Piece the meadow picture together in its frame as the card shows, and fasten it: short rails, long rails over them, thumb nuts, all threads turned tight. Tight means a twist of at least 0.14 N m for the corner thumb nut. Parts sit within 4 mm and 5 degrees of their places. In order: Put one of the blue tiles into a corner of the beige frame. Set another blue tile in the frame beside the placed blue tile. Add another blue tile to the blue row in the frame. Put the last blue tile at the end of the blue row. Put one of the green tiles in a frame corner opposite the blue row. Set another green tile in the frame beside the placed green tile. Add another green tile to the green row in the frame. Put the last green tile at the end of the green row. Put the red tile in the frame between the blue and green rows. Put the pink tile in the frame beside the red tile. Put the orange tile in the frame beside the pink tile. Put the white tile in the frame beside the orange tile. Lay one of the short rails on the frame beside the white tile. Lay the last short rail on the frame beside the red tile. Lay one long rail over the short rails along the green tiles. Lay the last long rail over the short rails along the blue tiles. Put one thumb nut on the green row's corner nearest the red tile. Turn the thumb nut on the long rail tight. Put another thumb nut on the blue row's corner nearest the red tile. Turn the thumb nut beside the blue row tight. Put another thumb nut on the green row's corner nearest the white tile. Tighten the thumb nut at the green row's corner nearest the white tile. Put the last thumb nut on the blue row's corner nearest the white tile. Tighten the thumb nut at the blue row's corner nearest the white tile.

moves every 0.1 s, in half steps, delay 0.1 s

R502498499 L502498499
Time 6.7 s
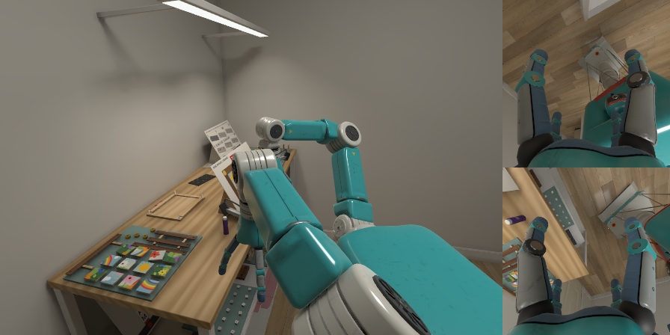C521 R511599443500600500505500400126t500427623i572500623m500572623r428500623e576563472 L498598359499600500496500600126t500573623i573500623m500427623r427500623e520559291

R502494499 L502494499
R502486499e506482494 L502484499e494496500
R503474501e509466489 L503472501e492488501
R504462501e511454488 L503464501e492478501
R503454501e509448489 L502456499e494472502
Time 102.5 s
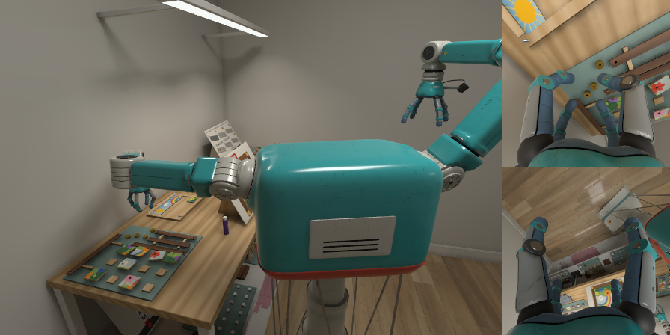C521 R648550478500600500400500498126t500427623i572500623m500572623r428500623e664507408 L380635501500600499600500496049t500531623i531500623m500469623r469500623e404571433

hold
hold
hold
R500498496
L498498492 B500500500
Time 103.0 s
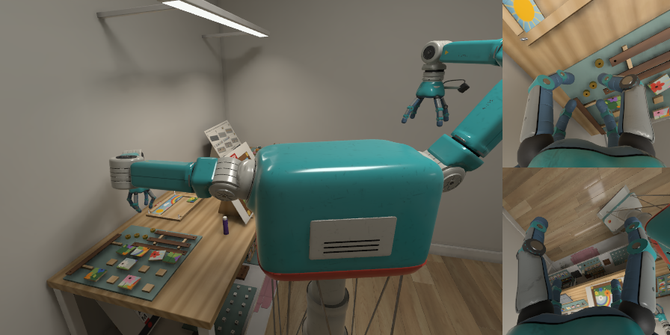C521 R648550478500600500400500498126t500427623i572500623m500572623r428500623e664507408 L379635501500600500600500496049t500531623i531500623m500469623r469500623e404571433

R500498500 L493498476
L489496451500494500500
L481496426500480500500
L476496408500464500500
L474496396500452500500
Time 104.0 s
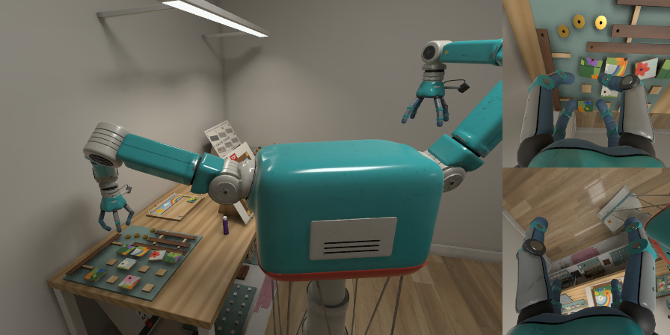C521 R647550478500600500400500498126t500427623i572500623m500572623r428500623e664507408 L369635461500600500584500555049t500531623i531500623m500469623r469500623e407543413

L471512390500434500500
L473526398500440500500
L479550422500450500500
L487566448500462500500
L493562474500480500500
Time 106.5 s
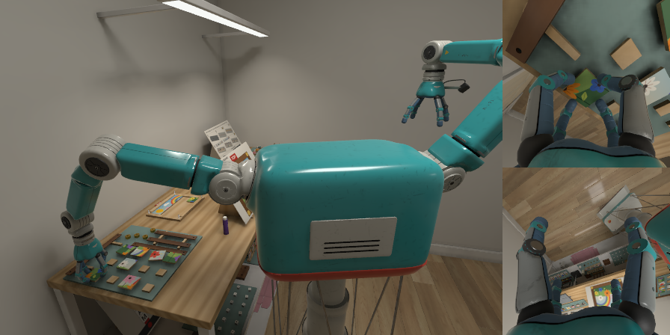C521 R648550478500600500400500498126t500427623i572500623m500572623r428500623e664507408 L360659431500600500530500595046t500530623i530500623m500470624r470500623e404552411

Lt500496498i493500497m500508497r508500497
Lt500496498i492500497m500508497
Lt500495499i491500498m500509498r508500498
Lt500495499i491500498m500509497r509500497
hold
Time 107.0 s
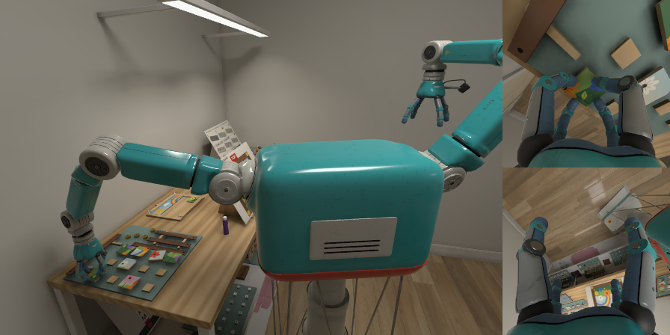C521 R648550478500600500400500498126t500427623i572500623m500572623r428500623e664507408 L360659431500600500530500595037t500524621i527500622m500473622r474500622e404552411

hold
L500482500
L501458502500500500500
L502428508
L507410517
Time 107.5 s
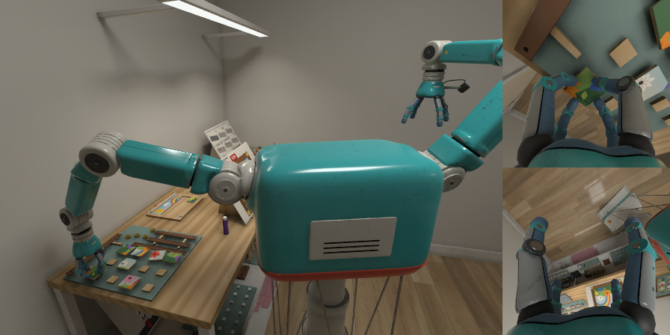C521 R647550478500600500400500498126t500427623i572500623m500572623r428500623e664507408 L360655431500600500530500595037t500524622i527500623m500474623r474500622e405548411

L513410539
L517426559
L517454566
L515478560
L510494534
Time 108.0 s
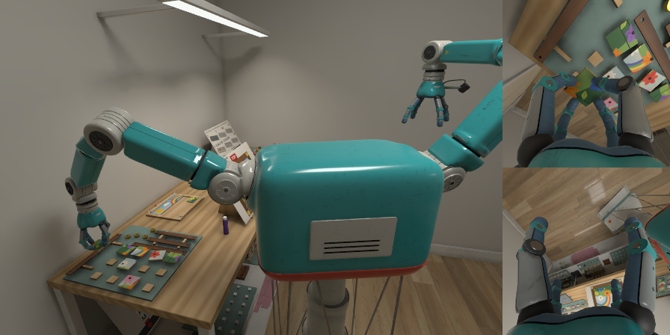C521 R648550478500600500400500498126t500427623i572500623m500572623r428500623e664507408 L363636442500600500530500595037t500524622i527500623m500474623r474500622e411536412

L503498510
hold
hold
B500500499
B499500491
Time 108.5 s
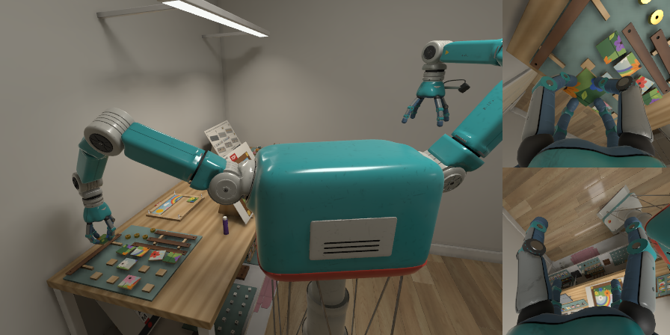C521 R648550478500600500400500498126t500427623i572500623m500572623r428500623e664507408 L365635447500600500530500595037t500524622i527500623m500474623r474500622e410536413

B496500477
L500498500 B493500462
L500498500 B491499450
R502498499 L501498502 B490498438
L502498503 B489498429
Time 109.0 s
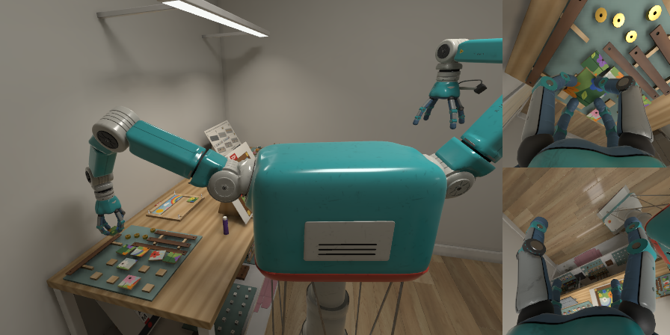C521 R653550465500600501400500508126t500427623i572500623m500572623r428500623e663507394 L368635462500600500539500592037t500524622i527500623m500474623r474500622e411537424

R500498497 B489497425
B489496428
R500498500 B490495433
B493494441
B495493456
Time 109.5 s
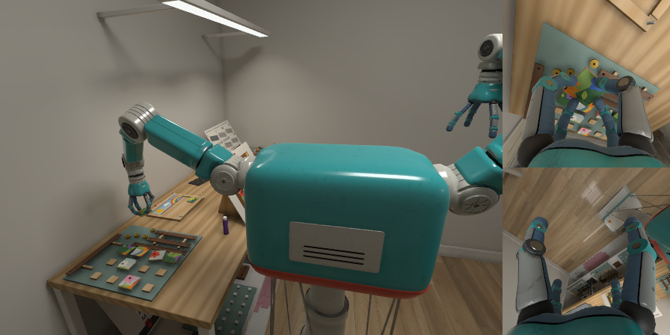C521 R662550435500600501404500529126t500427623i572500623m500572623r428500623e656508364 L384635496500600500559500581037t500524622i527500623m500474623r474500622e417537449

L500498500 B497493475
R499498502 B505492486
R498496503 L495498496 B518492491
R506500509 B533493499
B545495508
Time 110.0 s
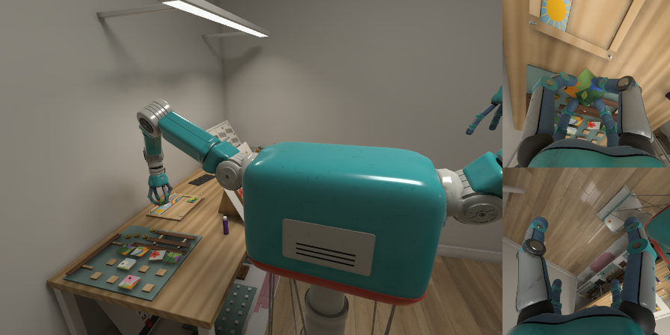C521 R666549422500600501409500541126t500427623i572500623m500572623r428500623e653507353 L398635516501600501568499573037t500524622i527500623m500474623r474500622e425537467

B553496504
B557497502
B556497500
B552497499
B543497502
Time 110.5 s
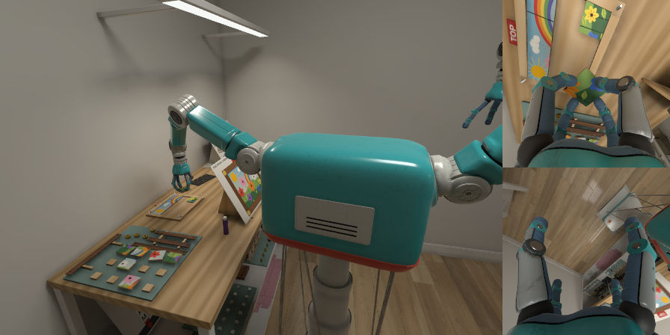C521 R680550445500600500410500544126t500427623i572500623m500572623r428500623e662507375 L414635548500600500571500571037t500524622i527500623m500474623r474500622e439537497

B531497506
B516496510
B505496518
B502497525
L499498497 B501498535
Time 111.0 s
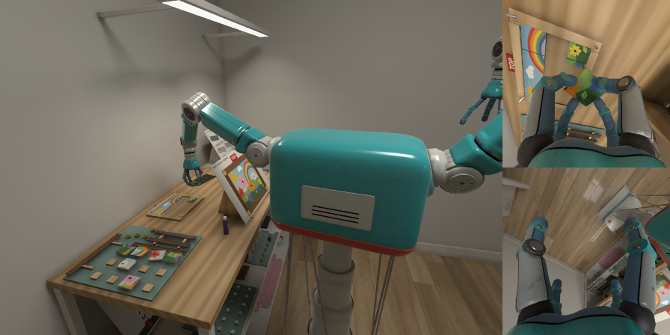C521 R686550457500600500410500544126t500427623i572500623m500572623r428500623e668507386 L420635560500600500571500571037t500524622i527500623m500474623r474500622e445537508

R502500508 L501500503 B501498549
B501497561
L498496493 B502498569
R498496499 B502500572
B502501575
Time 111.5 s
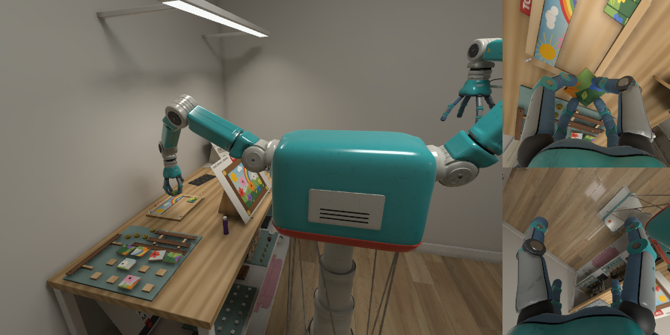C521 R682550477500600501404500528126t500427623i572500623m500572623r428500623e677507406 L402635531500600500557500582037t500524622i527500623m500474623r474500622e436536486

B502501575
B503503566
B503504554
B502504542
R500498500 L499498503 B501505528
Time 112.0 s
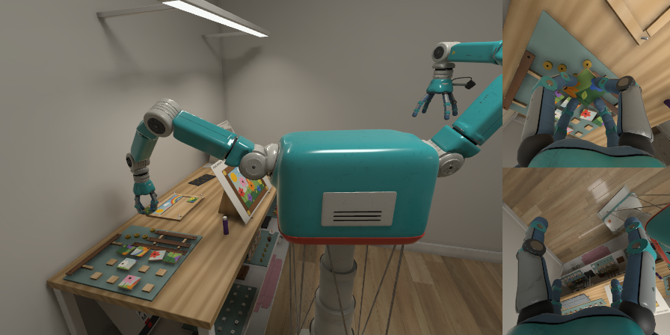C521 R670550504500600500400500505126t500427623i572500623m500572623r428500623e682507433 L386635491500600500537500593037t500524622i527500623m500474623r474500622e429536455

R504500495 L503496501
R504498495 L502496503
hold
hold
hold
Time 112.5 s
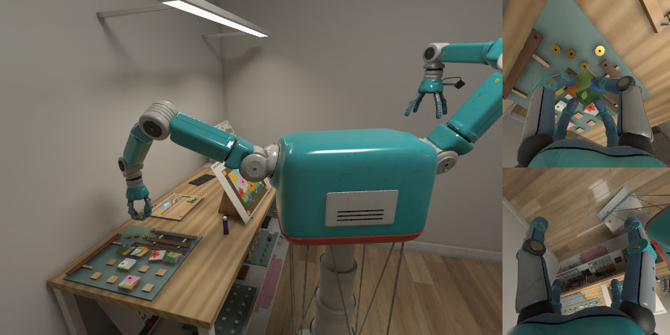C521 R668550509500600500400500500126t500427623i572500623m500572623r428500623e683507438 L384635484500600500532500595037t500524622i527500623m500474623r474500622e429537449

hold
hold
R499498498
hold
hold
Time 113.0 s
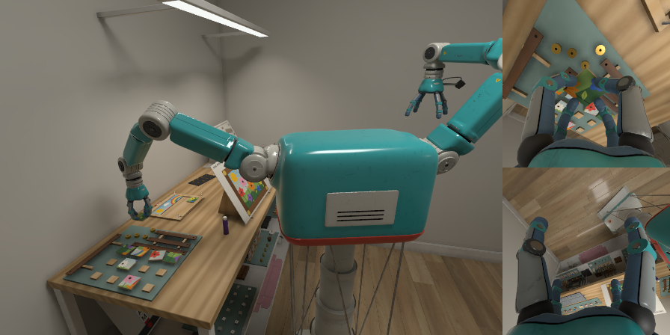C521 R667550508500600500400500500126t500427623i572500623m500572623r428500623e683507438 L384635483500600500532500595037t500524622i527500623m500474623r474500622e429537448

L509498523 B500500500
L519498549
L528498576
L537500599499500498500
L541498613498500497500
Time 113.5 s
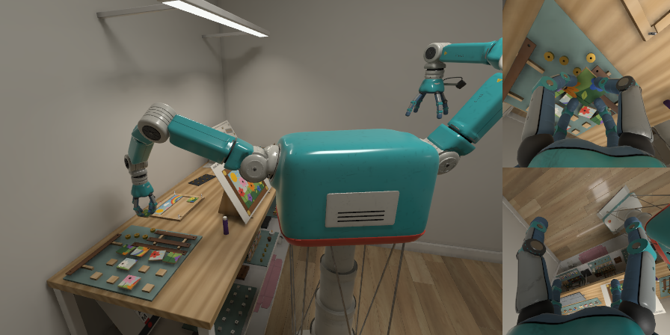C521 R668550507500600501400500500126t500427623i572500623m500572623r428500623e683507437 L388635492500600500532500595037t500524622i527500623m500474623r474500622e428540449

L541498617500500496500
L540498616500500496500
L541498617498500497500
L545498620498500497500
L545502620500500496500
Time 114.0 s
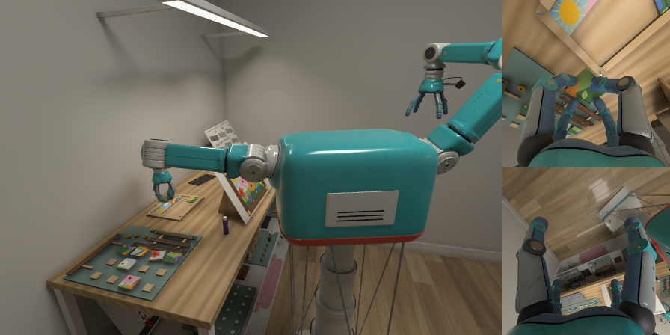C521 R667549508500600501400500500126t500427623i572500623m500572623r428500623e683507438 L399635524505600499532500595037t500525622i526500623m500474622r474500622e421568458

L543514616500500496500
L540532607498500497500
L532560581499500498500
L522582554
L511578526502500499500
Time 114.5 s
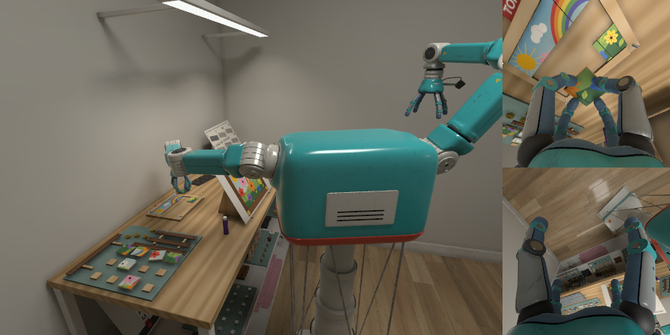C521 R668550508500600500400500500126t500427623i572500623m500572623r428500623e683507438 L410643553509600497532500595037t500525622i526500623m500474622r474500622e433584487

L502556508
L497530499
hold
hold
hold
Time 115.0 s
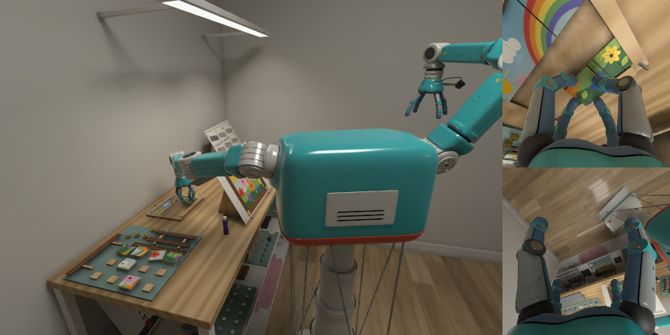C521 R668550508500600500400500500126t500427623i572500623m500572623r428500623e683507438 L412656557509600497532500595037t500525622i526500623m500474622r474500622e439590494

hold
hold
hold
L501504495
L500510493501502502500
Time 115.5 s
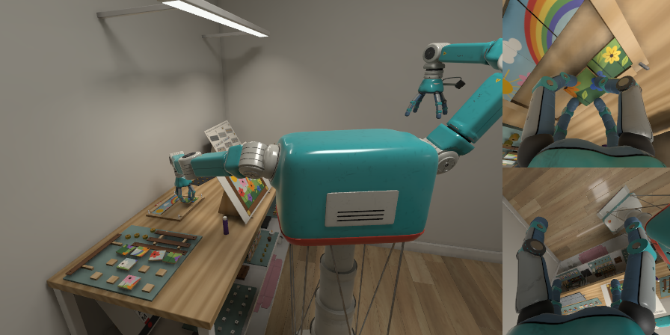C521 R668550508500600500400500500126t500427623i572500623m500572623r428500623e683507438 L412656557509600497532500595037t500525622i526500623m500474622r474500622e439590494

L499514494
L501512497
L502510499
L503506501
hold
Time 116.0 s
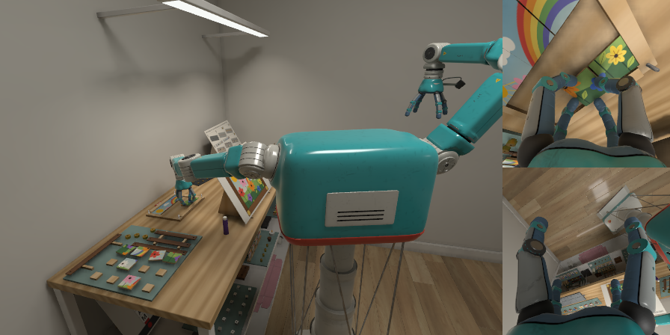C521 R668550508500600500400500500126t500427623i572500623m500572623r428500623e683507438 L412659556508600498533500594037t500525622i526500623m500474622r474500622e439592493

L504498502
hold
hold
hold
Lt500497499i493500498m500507498r508500498
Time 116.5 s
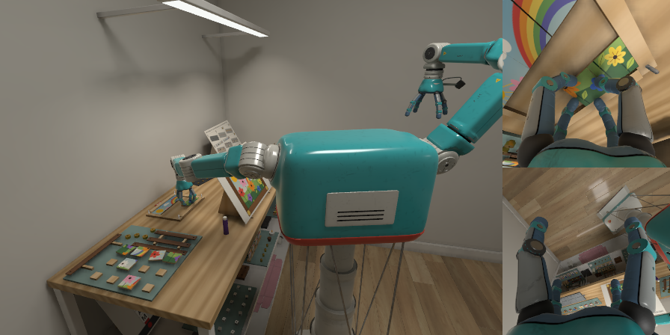C521 R668550508500600500400500500126t500427623i572500623m500572623r428500623e683507438 L412660556508600497533500594037t500525622i526500623m500474622r474500622e439592494

Lt500501500i497500499m500502499r503500499
Lt500505501i503500500m500497500r497500500
Lt500507501i505500500m500495500r495500500
Lm500494501r494500501
Lm500496501r496500501
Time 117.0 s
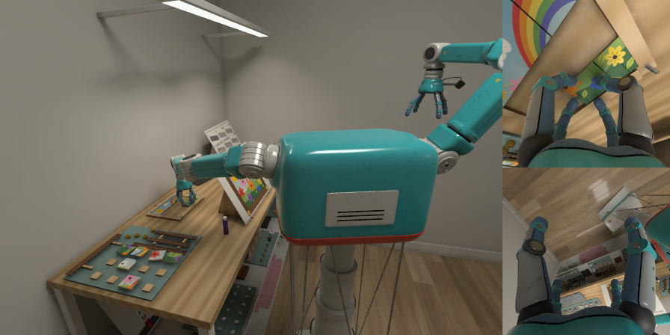C521 R668550508500600500400500500126t500427623i572500623m500572623r428500623e683507438 L412660556508600498533500594042t500528623i528500623m500472622r472500622e439592494

Lt500501500
hold
hold
L501474497
L500446496
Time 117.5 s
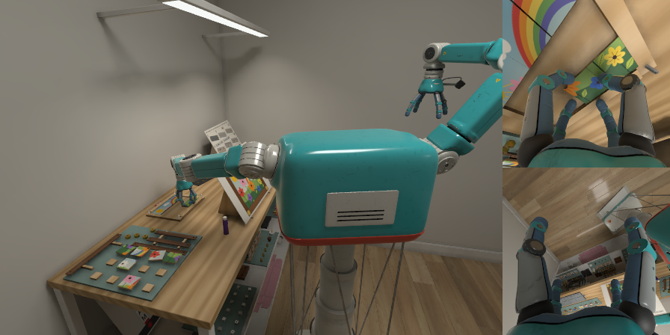C521 R668550508500600500400500500126t500427623i572500623m500572623r428500623e683507438 L412660556508600498533500594049t500531623i531500623m500469623r469500623e439592494

L495418487
L489404474
L477410444501502502500
L465430416501504502500
L457458395501504502500
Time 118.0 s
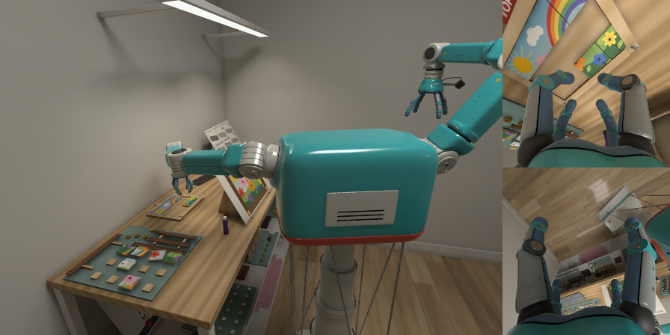C521 R668550508500600500400500500126t500427623i572500623m500572623r428500623e683507438 L410640550507600498534499594049t500531623i531500623m500469623r469500623e430582482

L455482387501504502500
L454494386501506502500
L453496388501506502500
L452496387501506502500
L454496386501506502500
